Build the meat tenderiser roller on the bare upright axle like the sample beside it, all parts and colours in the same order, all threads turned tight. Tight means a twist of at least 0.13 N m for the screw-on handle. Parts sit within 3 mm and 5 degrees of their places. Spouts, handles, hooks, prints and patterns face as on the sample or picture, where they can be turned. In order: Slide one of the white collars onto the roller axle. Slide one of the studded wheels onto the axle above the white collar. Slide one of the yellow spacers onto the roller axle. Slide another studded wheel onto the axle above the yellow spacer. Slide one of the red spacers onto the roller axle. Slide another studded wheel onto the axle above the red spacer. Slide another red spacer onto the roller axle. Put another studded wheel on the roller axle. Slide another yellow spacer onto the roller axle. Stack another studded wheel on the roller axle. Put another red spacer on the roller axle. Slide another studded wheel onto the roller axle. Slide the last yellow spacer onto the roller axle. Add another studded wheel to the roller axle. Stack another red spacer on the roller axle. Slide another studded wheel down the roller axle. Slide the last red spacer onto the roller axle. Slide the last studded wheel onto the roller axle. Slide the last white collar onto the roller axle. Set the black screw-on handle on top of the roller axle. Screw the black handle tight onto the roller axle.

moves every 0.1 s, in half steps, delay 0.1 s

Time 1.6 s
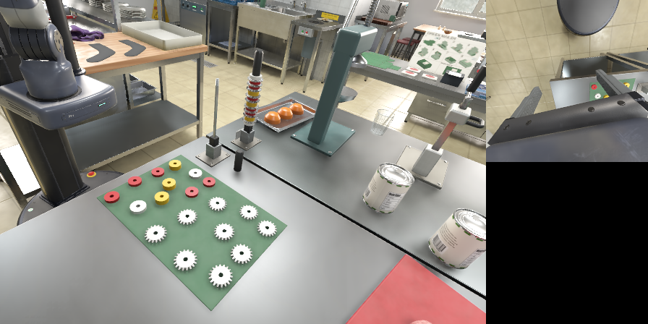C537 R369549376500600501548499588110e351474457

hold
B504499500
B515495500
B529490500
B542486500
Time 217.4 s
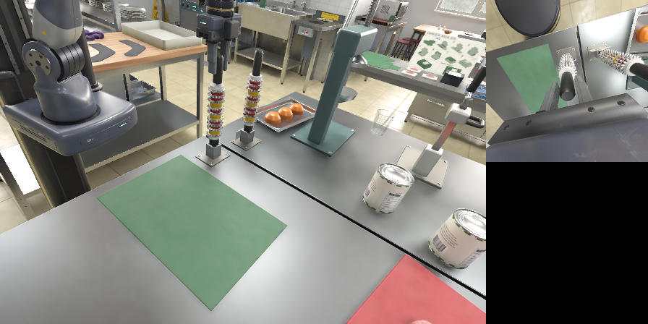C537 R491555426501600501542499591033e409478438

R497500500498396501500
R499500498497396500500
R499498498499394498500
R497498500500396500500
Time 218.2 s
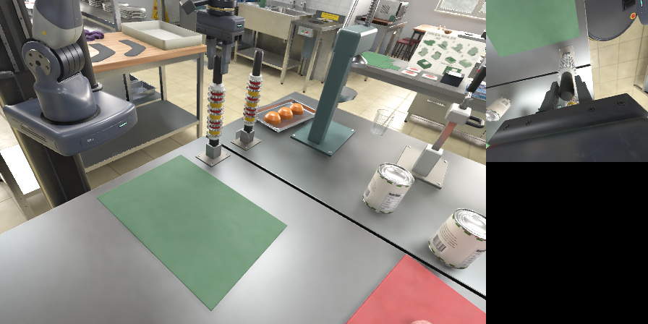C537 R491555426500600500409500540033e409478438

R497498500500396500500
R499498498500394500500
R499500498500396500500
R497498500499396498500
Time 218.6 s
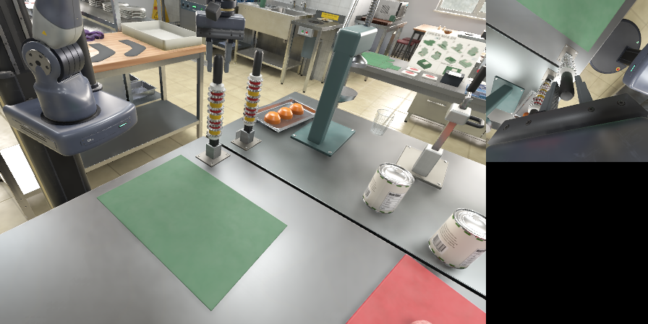C537 R491555426500600501407501464033e409478438

R497498500499396498500
R497498500499406498500
R499500498498424501500
R499500498500456500500
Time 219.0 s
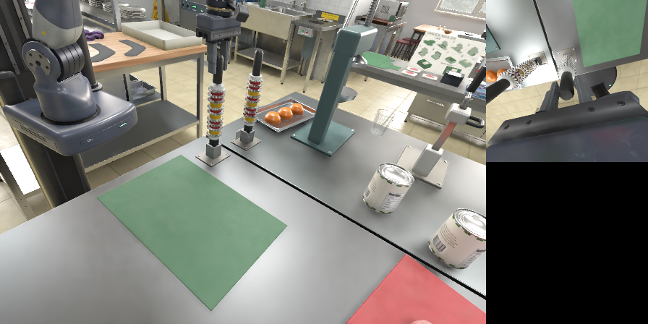C537 R491555426500600501451501413033e409478438

hold
R497498500
R497498500500500500489
hold
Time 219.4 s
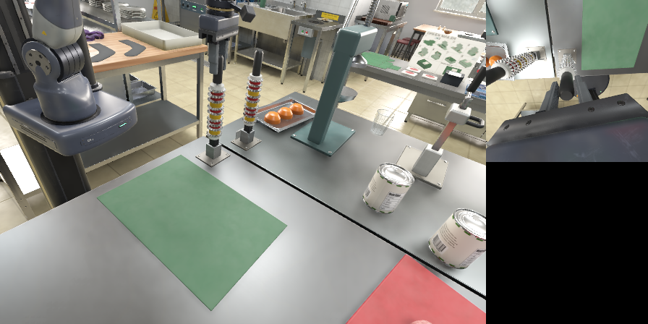C537 R491555426500600501457501410027e409478438

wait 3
R499498498500500500496
hold
hold
R497498500500532500500
R497498500500564500500
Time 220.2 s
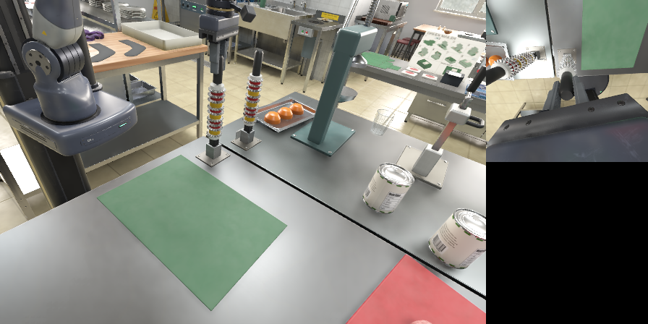C537 R491555426500600501454501411025e409478438

R497498500500586500500
R497498500500598500500
R499498498500604500500
R499498498502604499500
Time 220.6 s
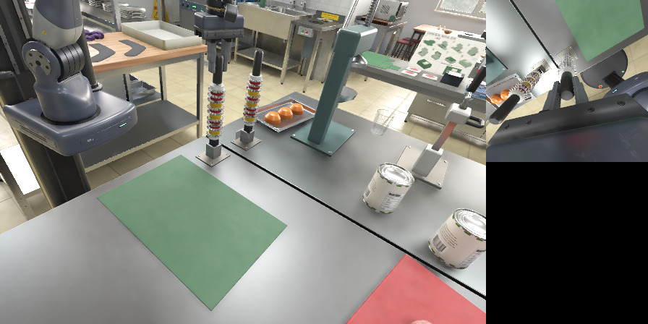C537 R491555426500600500409500458025e409478438

R497498500502606499500
R497498500502606499500
R499498498503606500500
R499498498503604500500
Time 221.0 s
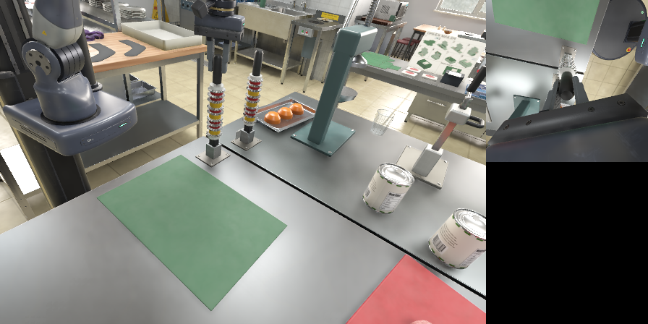C537 R491555426500600500407500536025e409478438

R497498500502606499500
R498500501502606499500
R498500501502604499500
R499500498502604499500
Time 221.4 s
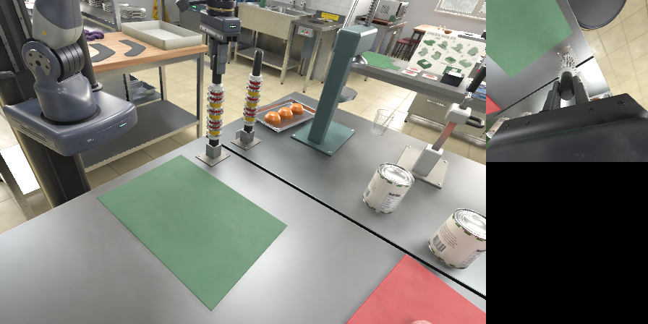C537 R491555426500600500460500592025e409478438

R499500498502606499500
R499500498502606499500
R497500500502606499500
R497500500502606499500
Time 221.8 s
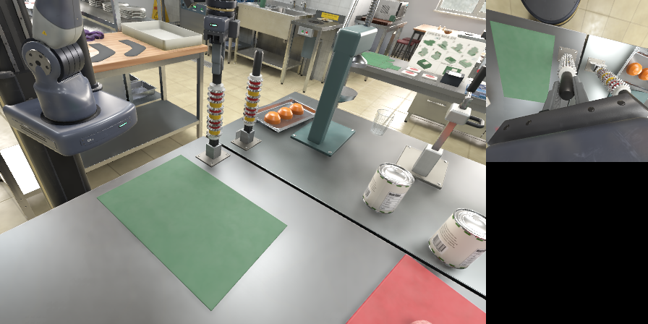C537 R491555426500600500537500593025e409478438

R499500498502606499500
R500500500502606499500
R500500500502606499500
R497498500502606499500
